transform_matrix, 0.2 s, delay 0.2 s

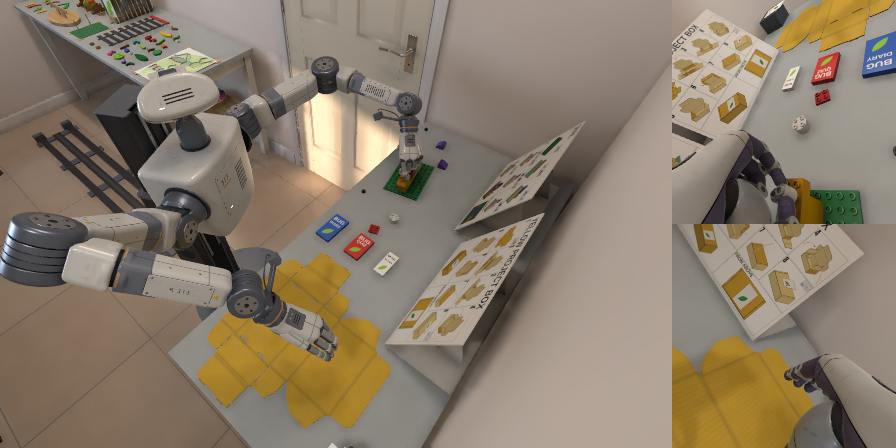R 463 -377 130, 0 0 -100, 100 0 0, 96, tips 15 -12 123, 21 106 124, 4 106 125, -13 107 122, -28 104 102. L 606 269 87, 2 -4 -100, -25 97 -4, 4, tips 18 -33 106, 18 -59 108, 7 -45 63, -10 -42 56, -22 -42 51. Base. Camera 614 -660 930, -16 61 -78, 97 24 -2
right matrix: -0.002 1.000 -0.001 0.463 1.000 0.002 0.002 -0.377 0.002 -0.001 -1.000 0.130; gripper: 0.096; thumb: 0.015 -0.012 0.123; index: 0.021 0.106 0.124; middle: 0.004 0.106 0.125; ring: -0.013 0.107 0.122; little: -0.028 0.104 0.102
left matrix: -0.969 -0.247 0.020 0.606 -0.248 0.968 -0.035 0.269 -0.011 -0.039 -0.999 0.087; gripper: 0.004; thumb: 0.018 -0.033 0.106; index: 0.018 -0.059 0.108; middle: 0.007 -0.045 0.063; ring: -0.010 -0.042 0.056; little: -0.022 -0.042 0.051
base: 0.000 0.000 0.000

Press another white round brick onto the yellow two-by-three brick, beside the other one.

right matrix: -0.001 1.000 -0.001 0.463 1.000 0.001 0.002 -0.377 0.002 -0.001 -1.000 0.130
left matrix: -0.969 -0.248 0.022 0.606 -0.248 0.968 -0.034 0.269 -0.013 -0.038 -0.999 0.084; gripper: 0.000; thumb: 0.018 -0.037 0.104; index: 0.019 -0.053 0.106; ring: -0.011 -0.043 0.056; little: -0.021 -0.042 0.051
